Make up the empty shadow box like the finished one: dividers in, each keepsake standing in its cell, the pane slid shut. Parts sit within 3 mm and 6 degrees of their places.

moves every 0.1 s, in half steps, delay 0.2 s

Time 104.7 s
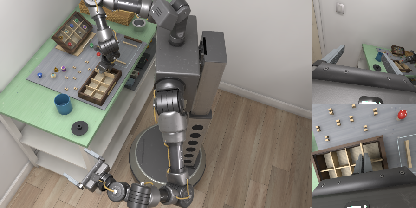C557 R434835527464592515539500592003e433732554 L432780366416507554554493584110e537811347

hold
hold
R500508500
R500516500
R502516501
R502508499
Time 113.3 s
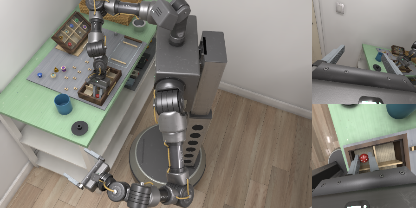C557 R433844488486593467408500539025e434751566 L432780366416507554554493584110e537811347

hold
R502500501
hold
hold
R500496500
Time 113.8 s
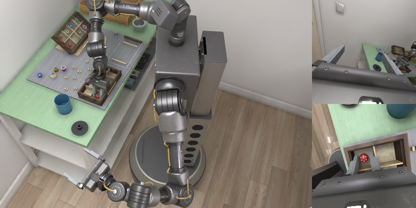C557 R433844488486593466408500539030e434752567 L432780366416507554554493584110e537811347

R500480500
R498460501
R491434508
R481420517502502501500
R456438539500508500500
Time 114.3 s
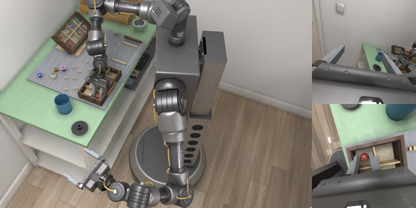C557 R433840488486593466408500539030e434748567 L432780366416507554554493584110e537811347

R431474559501512498500
R417494572500514500500
R414498575500512500500e521494552
R415500573500514500500e520494547
R415498572500514500500e515498533
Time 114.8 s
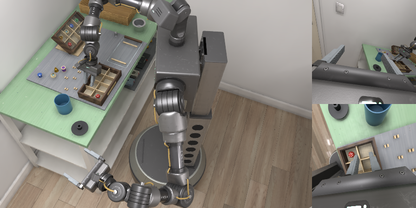C557 R420827499484593468411500546030e438739578 L432780366416507554554493584110e537811347

R419500573500514500500e514504531
R417500572499514502509e510502522
R415502573499514502500
R417500572500512500500
R417500572502514501500
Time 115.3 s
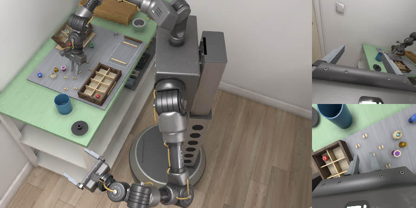C557 R397827519480593470417501556030e442738587 L432780366416507554554493584110e537811347

R418502570501514502500
R420518561499512502500
R426534548500510500500
R450542523
R473538501
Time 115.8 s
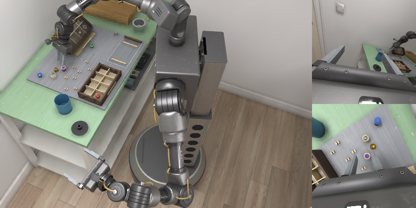C557 R375829537477593472424501565039e441741586 L432780366416507554554493584110e537811347

R491522493501502502500
R499506496
hold
hold
R495520495
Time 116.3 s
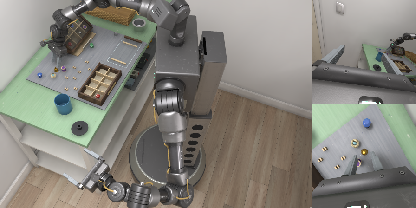C557 R368836539476593473426500568039e439747580 L432780365416507554554493584110e537811347

R491538489
R489546487
R491540489
R493526494
R499512498
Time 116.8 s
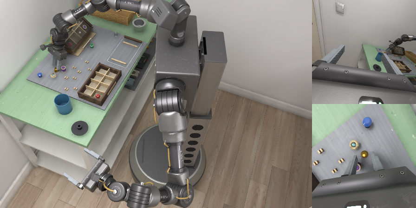C557 R366842537476593473427500568039e437752576 L432780366416507554554493584110e537811347

R500502500
hold
R500498500500500500477
hold
hold
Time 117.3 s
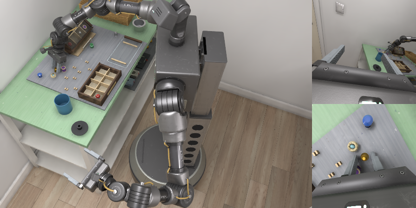C557 R366846536475593473426500568039e437754574 L432780366416507554554493584110e537811347

R500500500
R500498500500500500496
R500482500
R501462498
R505436495
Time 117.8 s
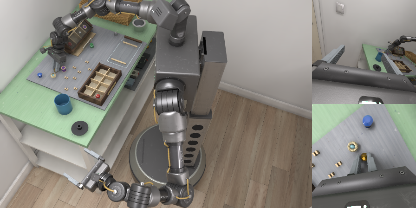C557 R365846536475593473426500568018e437754574 L432780366416507554554493584110e537811347

R516420488500498500500
R537428471500492500500
R561452453499488498500
R575478440499486498500
R578492437500484500500
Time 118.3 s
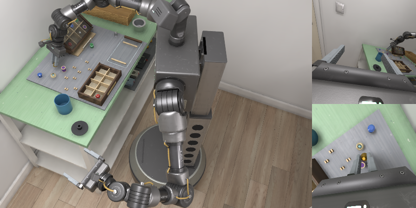C557 R369830533476593473425499566018e438743579 L432780366416507554554493584110e537811347

R581500434500484500500e504488507
R581500434499484498500e499488496
R584500432499484498500
R581500434500484500500
R581502436500484500500
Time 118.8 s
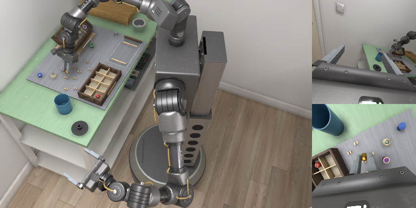C557 R390827517480593470417500555018e440739582 L432780366416507554554493584110e537811347

R580502438500484500500
R580504438501486498500
R572510444501486498500
R549518460
R525524478498496499500
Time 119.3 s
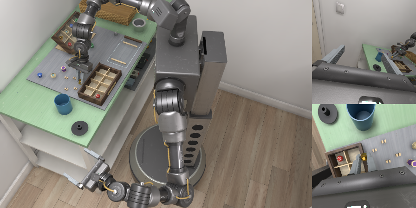C557 R412828500484593467410500543018e438739577 L432780366416507554554493584110e537811347

R510518493498498499500
R502508501
hold
hold
R500510500
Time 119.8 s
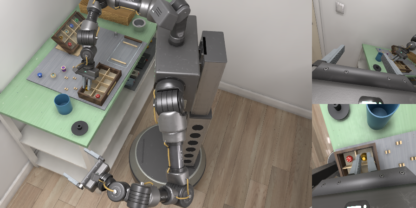C557 R419832494486593466408501539018e436742573 L432780366416507554554493584110e537811347

R499524502
R499536502
R500542500e498524493
R500538500
R500528500501500502500
